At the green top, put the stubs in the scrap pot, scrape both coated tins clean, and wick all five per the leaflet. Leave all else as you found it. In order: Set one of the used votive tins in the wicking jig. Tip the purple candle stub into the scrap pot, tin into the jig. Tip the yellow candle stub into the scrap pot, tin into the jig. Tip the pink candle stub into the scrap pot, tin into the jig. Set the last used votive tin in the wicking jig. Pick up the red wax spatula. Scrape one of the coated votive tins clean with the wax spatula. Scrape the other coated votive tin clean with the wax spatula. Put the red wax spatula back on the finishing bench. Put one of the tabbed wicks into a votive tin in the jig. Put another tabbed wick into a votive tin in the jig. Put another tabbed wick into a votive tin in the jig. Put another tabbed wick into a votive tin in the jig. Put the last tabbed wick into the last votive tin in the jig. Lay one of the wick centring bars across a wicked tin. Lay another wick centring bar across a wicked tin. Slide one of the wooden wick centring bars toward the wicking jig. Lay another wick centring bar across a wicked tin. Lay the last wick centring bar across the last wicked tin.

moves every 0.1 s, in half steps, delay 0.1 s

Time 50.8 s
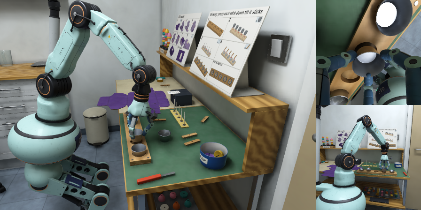C522 R477610444483598496404483479050t500468646i529516646m471517646e428495481

R500512500
R501518502
R501522502
R500518500
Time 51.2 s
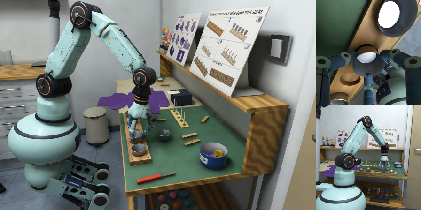C522 R477613444483598496404482479050t500468646i529516646m471517646e429496480

R500512500
R500506500
hold
hold
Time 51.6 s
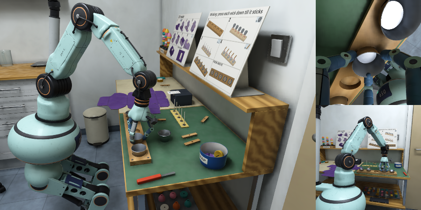C522 R477615444483598496404482479050t500468646i529516646m471517646e430497480

R500498500t500506499i492496498m508496498
R500494500t500502499i497499499m503498499
R500490500t500499500i501501500m499501500
R500484500t500497500i503502500m497502500
R507474503502500499500t500495500i504502500m496503500
